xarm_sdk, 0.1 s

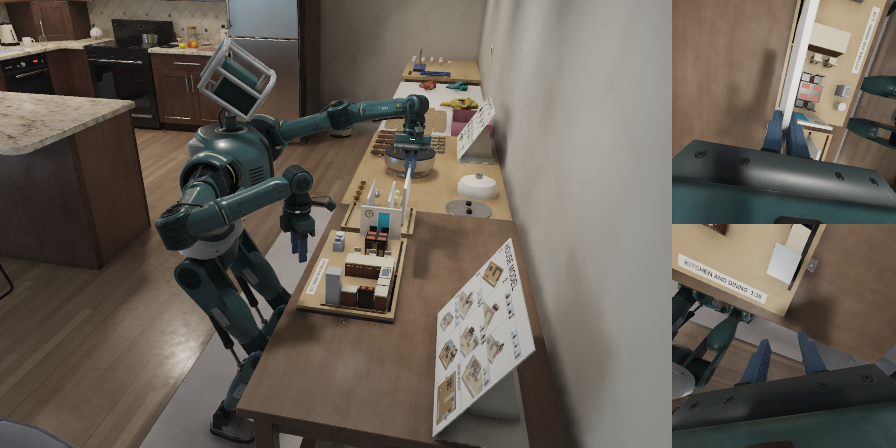R 351 -358 188, 0 1 -100, 61 -79 -1, 39. L 599 42 286, 0 -23 -97, -100 0 0, 7. Base. Camera 673 -1444 855, -18 87 -46, 98 21 1
right.set_servo_cartesian([350.6, -357.7, 187.6, -179.6, -0.1, 37.6])
right.set_gripper_position(299)
left.set_servo_cartesian([598.6, 42.0, 285.5, 179.8, -13.5, -90.0])
left.set_gripper_position(58)
base.move(0.0, 0.0, 0.0)

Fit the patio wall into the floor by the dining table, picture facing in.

right.set_servo_cartesian([350.6, -357.5, 187.7, -179.6, -0.2, 37.6])
left.set_servo_cartesian([599.0, 24.2, 251.4, 179.8, -13.5, -90.4])
left.set_gripper_position(38)
